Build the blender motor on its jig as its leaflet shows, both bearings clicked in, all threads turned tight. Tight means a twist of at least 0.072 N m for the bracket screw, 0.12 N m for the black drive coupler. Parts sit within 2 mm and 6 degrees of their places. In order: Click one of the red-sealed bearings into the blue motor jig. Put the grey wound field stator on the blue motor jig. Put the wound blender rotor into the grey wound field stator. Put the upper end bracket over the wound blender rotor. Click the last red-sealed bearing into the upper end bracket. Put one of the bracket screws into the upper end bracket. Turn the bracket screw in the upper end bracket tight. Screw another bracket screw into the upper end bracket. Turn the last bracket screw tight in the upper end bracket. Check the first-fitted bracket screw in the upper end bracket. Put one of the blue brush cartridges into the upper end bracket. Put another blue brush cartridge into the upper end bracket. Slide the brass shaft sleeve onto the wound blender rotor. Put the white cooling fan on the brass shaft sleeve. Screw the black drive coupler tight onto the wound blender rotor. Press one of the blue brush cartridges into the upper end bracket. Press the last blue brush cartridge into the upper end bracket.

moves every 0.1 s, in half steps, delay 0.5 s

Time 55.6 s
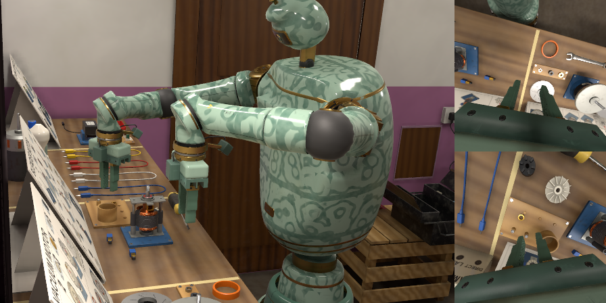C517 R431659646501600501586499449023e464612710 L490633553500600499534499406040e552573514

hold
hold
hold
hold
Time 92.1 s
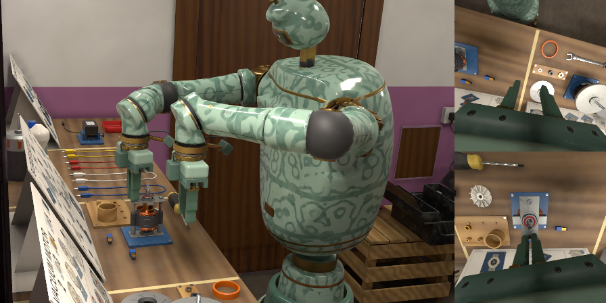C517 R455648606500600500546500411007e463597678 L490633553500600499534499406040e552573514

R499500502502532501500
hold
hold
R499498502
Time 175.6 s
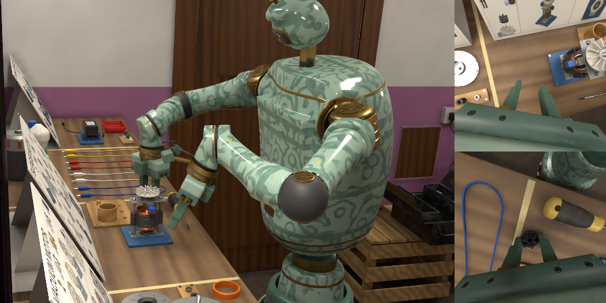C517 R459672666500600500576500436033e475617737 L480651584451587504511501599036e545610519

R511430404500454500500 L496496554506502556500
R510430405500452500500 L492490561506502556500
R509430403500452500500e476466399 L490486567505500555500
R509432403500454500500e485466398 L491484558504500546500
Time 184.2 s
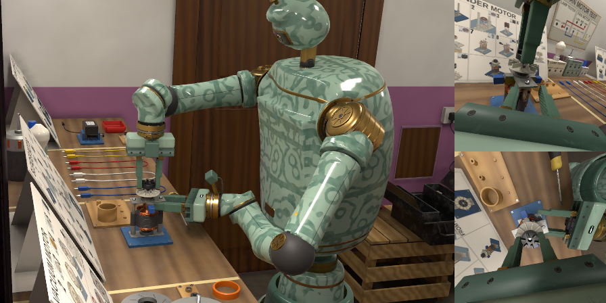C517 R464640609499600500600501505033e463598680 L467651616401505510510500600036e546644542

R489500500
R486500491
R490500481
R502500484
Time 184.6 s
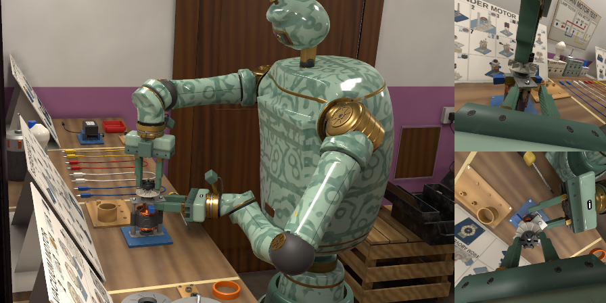C517 R464640609500600501598500482037e462598680 L467651616401505510510500600036e546644542

R515500493 L489500502
R523500519
R517500539
R504500536 L489500502
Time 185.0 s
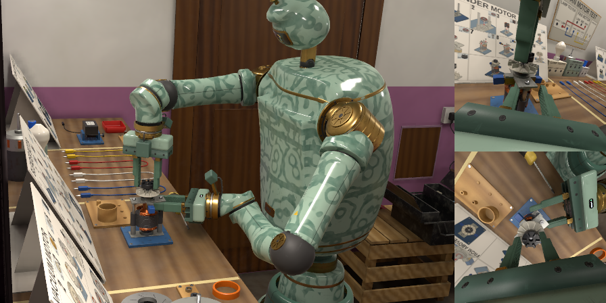C517 R463640608501600501598499482037e463598678 L467651616401505510510500600036e546644542

R489500513 L491500501
R481500482
R485500462 L491500501
R499500468
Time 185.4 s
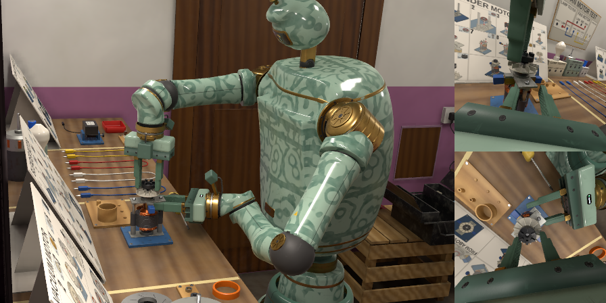C517 R465640609499600501598501482038e462597681 L467651616401505510510500600036e546644542

R515500489 L489500500
R521500519e495506518
R518500537
R504500534
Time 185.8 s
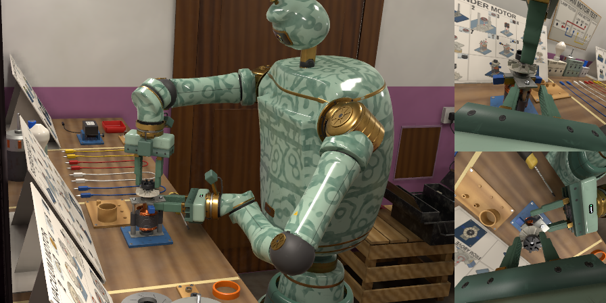C517 R463640609501600501598499483037e463597679 L467651616401504509509500600036e546644542

R489500513 L489500500
R480500484 L491500501
R485502462
R499502468500500500500 L491502501
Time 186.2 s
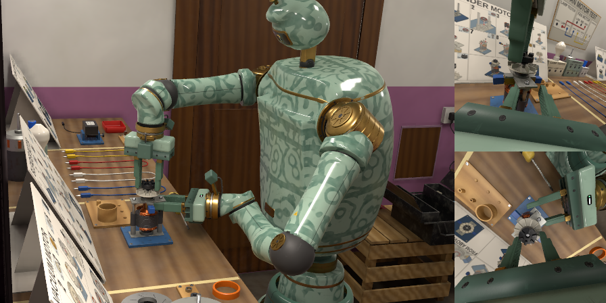C517 R464640609499600501598501482038e462598681 L467651616401505510510500600036e546644542

R515500489 L489502500
R521500519
R517500539
R504500534
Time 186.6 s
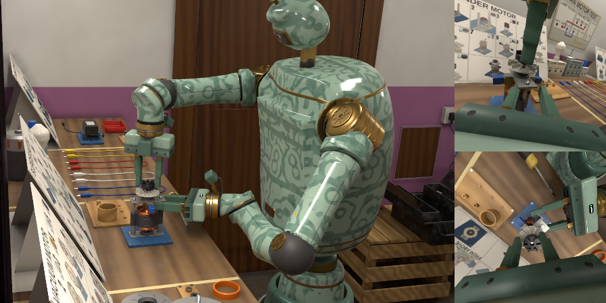C517 R463640609501600501598499483037e463598679 L467651616401504510510500600036e546644542

R489500513 L489500500
R481500482
R485500462e511506461
R499500468e511506466
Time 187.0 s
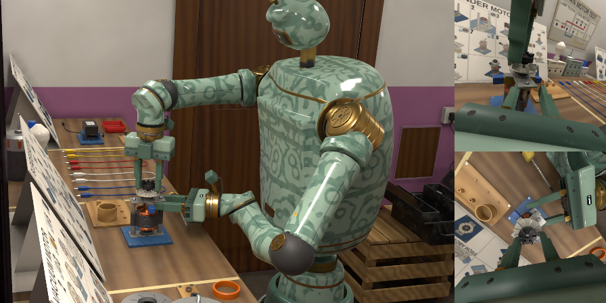C517 R464641609499600501598501482038e462597681 L467651616401504510510500600036e546644542

R514500486
R521500519 L489502500
R517502539
R505502536
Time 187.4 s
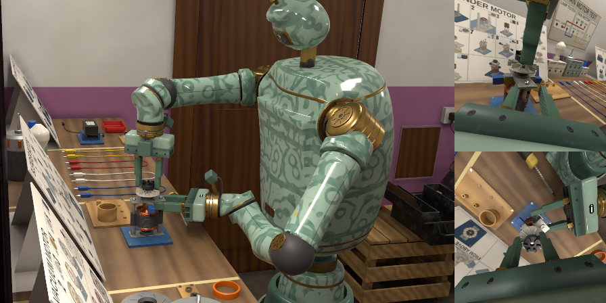C517 R463641609501600501599499483037e463598679 L467651616401504510510500600036e546644542

R489500517 L489500500
R485500505
hold
hold
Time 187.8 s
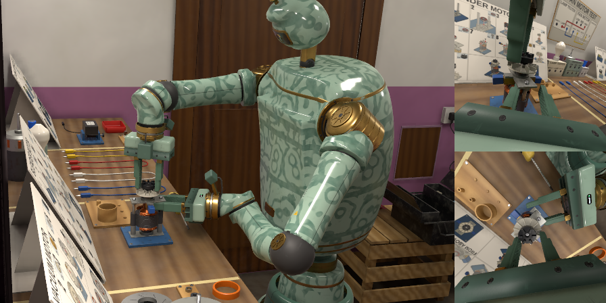C517 R464641609499600501598501482038e462598681 L467651616401504510510500600036e546644542

R491500479 L489502500
R488500459
R499500463
R516502487
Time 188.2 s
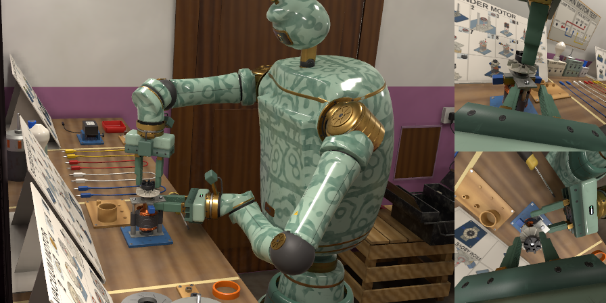C517 R464641612501600501599499483037e462598683 L467651616401504510510500600036e546644542

R523502519
R519500539
R504500534e492508533
R487500512 L489500500
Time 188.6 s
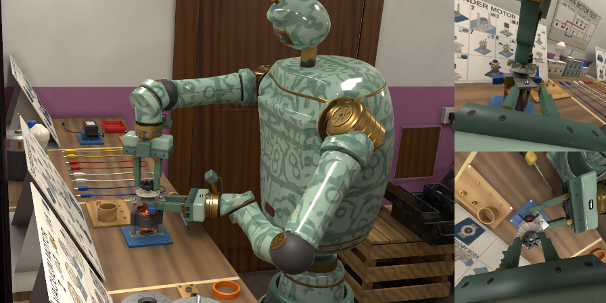C517 R463641607501600501598499483037e463597677 L467651616401504510510500600035e546644542

R481500482
R485500462
R499500468
R515500489
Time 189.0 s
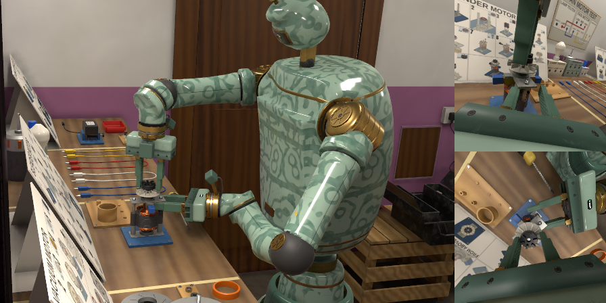C517 R465641611499600501598501482038e462598683 L467651616401504510510500600036e546644542

R521502519 L489502500
R517502539
R504500534
R489500513
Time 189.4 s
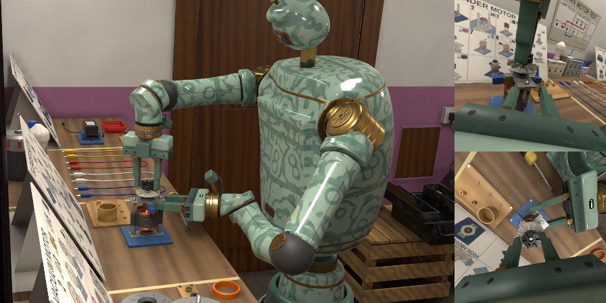C517 R463641607501600501598499483037e463598677 L467651616401504510510500600035e546644542

R481500482 L490500498
R485502462e512508464
R499502468
R514500486 L489502500
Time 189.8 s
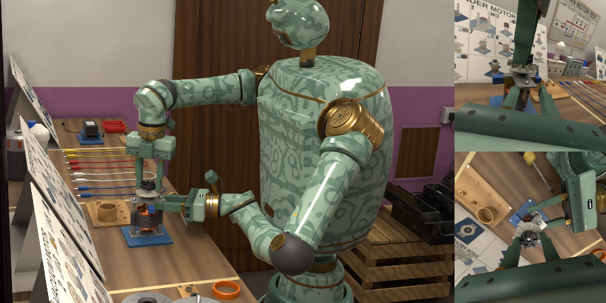C517 R465641611499600501598501482038e462598683 L467651616401504510510500600036e546645542

R521500517
R517500539
R504500536
R489500513 L490500498
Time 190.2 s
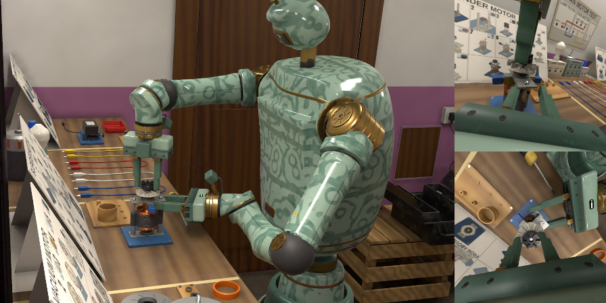C517 R463641607501600501598499483037e463598677 L467651616401504510510500600035e546644542

R481500482
R485500462 L490500498
R499500468
R514500486 L487500499
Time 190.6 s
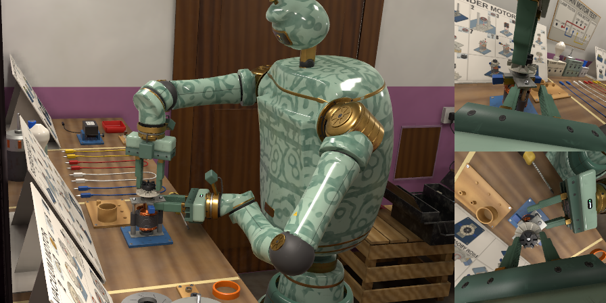C517 R465641611499600501598501482037e462598683 L467651616401504510510500600036e546644542

R521500519
R518500537e491506535
R509500523 L487500499
R496500494 L490500498
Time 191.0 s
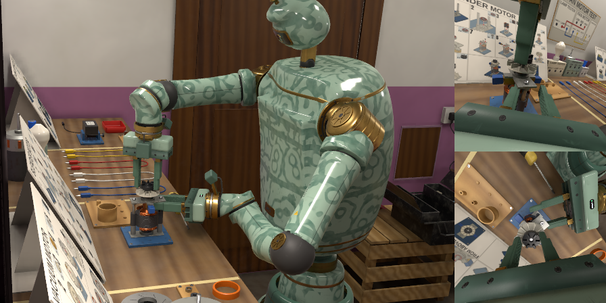C517 R463641607501600501598499483037e463598678 L467651616401504510510500600035e546644542

R493500485
hold
hold
L490500498
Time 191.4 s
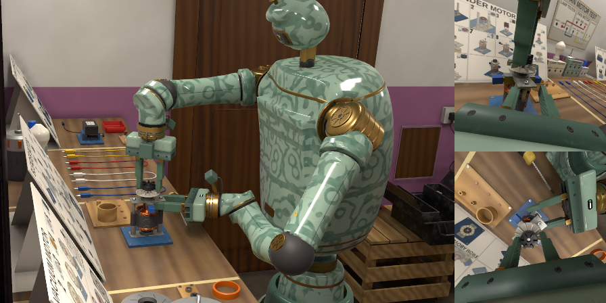C517 R465641611499600500598501482038e462598682 L467651616401505510510500600036e546644542

R500500500500500500485
hold
L487500499
hold
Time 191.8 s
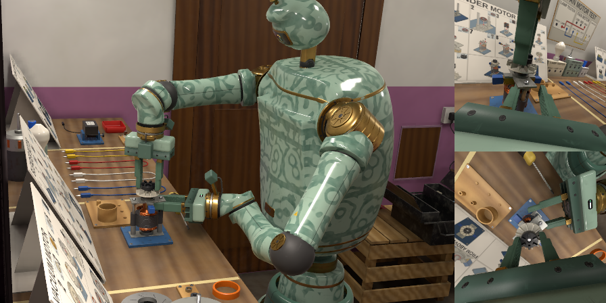C517 R464641609500600501598500482037e463598680 L467651616401504510510500600036e546644542

L490500498
hold
hold
R503500499498524499500
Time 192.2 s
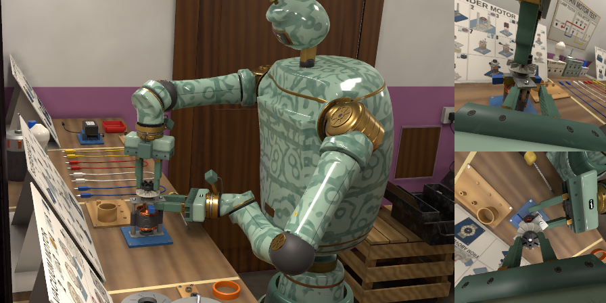C517 R464641609500600501598500482032e463598680 L467651616401504510510500600035e546644542

R503500499498550499500
R503500499499564497500
R503500499499564497500e497482503
R503500499501564498500
R503500499499564497500
R503500499498564499500
R503500499499564497500e499484502
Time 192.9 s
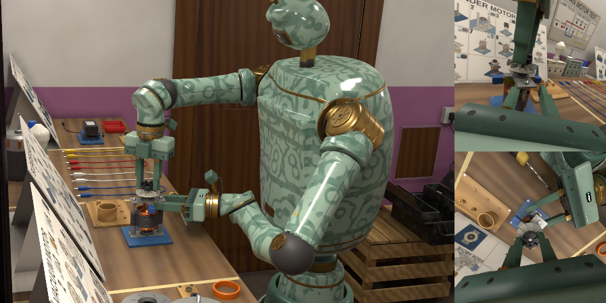C517 R464641609500600500592500461032e462595681 L467651616401504510510500600036e546644542

R503500499499566497500
R503500499498566499500
R503500499498564499500
R503500497499562497500
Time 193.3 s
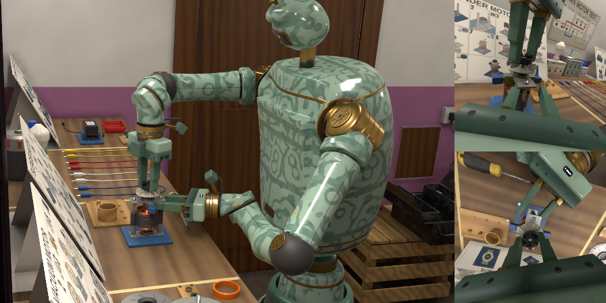C517 R464641609500600500565500424032e462591681 L467651616401504510510500600036e546645542

R503500497499548497500
R503500497498532499500
R498500499500494500500
hold
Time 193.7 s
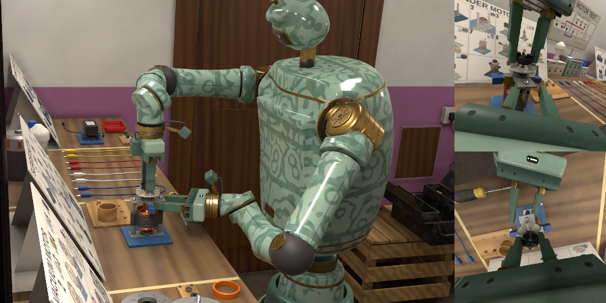C517 R464641609500600500524500403032e462587682 L467651616401504510510500600035e546645542

hold
hold
hold
R500500500500500500513
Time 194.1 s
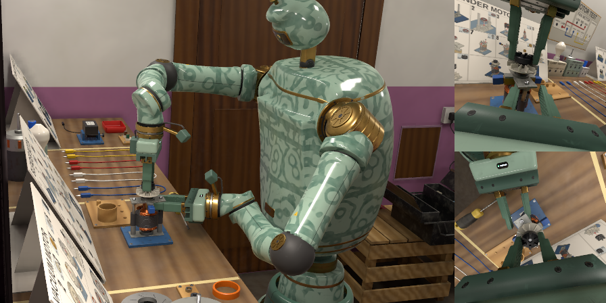C517 R464641609500600500500500400032e462584682 L467651616401504509509500600036e546645542

R499500502500498500540 L494502500
R499498502500484500540 L507500498
R497498501500470500540 L525500497
R500506500500462500536 L541498494
R503516499500464500500 L550498493
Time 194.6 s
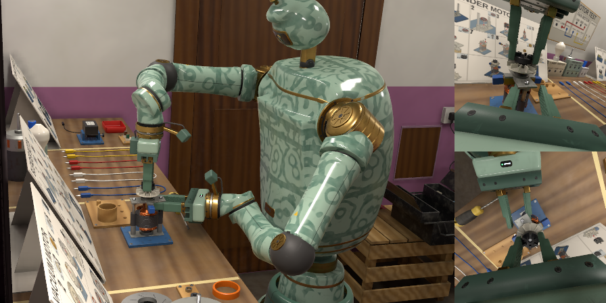C517 R464641609500600500503500400032e462585682 L467651616401504510510500600036e546645542

R502532501500474500500 L551500485
R500542500500484500500 L548500475498502499500
R500544500 L537498469
R502536501 L525498469500500500500
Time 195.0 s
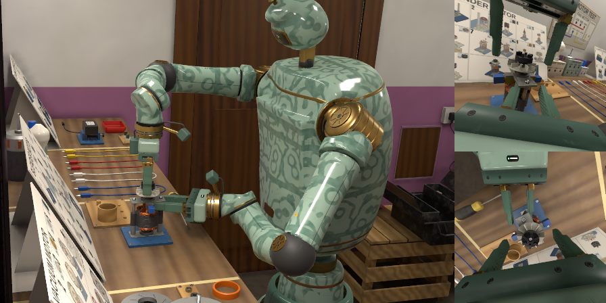C517 R463641610500600500517500402110e461586682 L470651615401505510510500599036e549645540

R501522503 L512498481
L505500493
R500500500
hold
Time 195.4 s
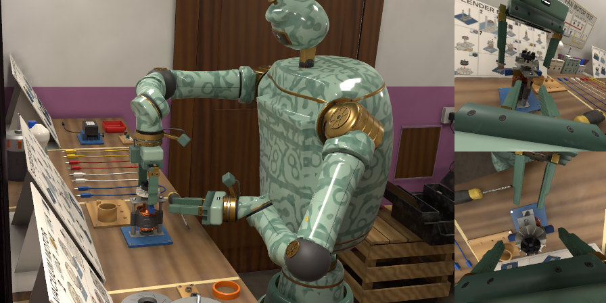C517 R463648610501600500534500406110e462593682 L480651611401505511511500599036e556644535

hold
R502498501500500500487
hold
hold
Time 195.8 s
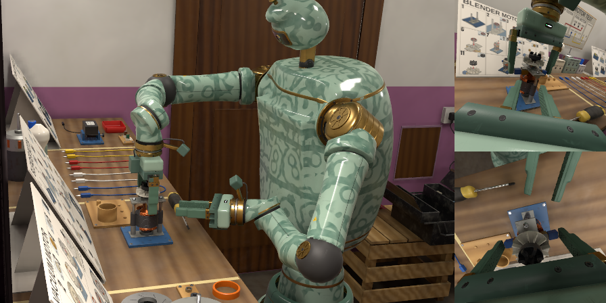C517 R463652610500600500534500406110e462595682 L482651608401505511511500599036e559642533

hold
hold
hold
R499500502500500500511
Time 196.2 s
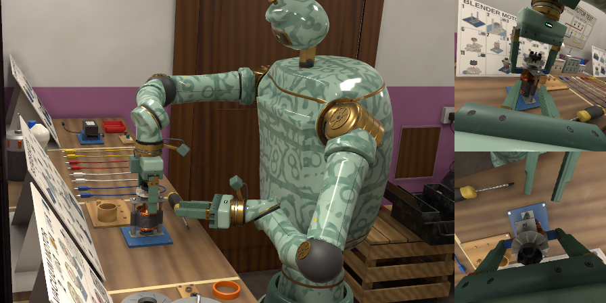C517 R463652609500600500534500406099e462594682 L482651608401505511511500599036e559642533

hold
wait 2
R503486499e500500500
R502466501
R502444501
